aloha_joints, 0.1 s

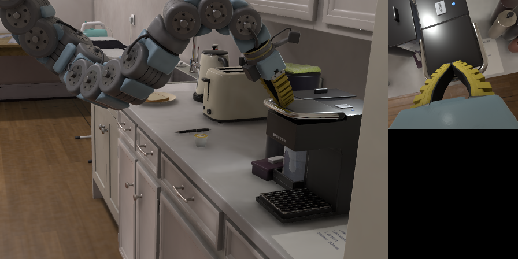R joints 25 19 26 22 66 -38 -17, 657 -393 275, 55 0 -84, 0 -100 0, 0. Torso joints 340. Base. Camera 29 -1412 556, 36 89 -29, 93 -36 4
[0.440, 0.329, 0.456, 0.384, 1.156, -0.666, -0.297, 0.00, 0.340, 0.000, 0.000, 0.000]

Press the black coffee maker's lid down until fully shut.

[0.449, 0.317, 0.455, 0.388, 1.160, -0.658, -0.298, 0.00, 0.339, 0.000, 0.000, 0.000]
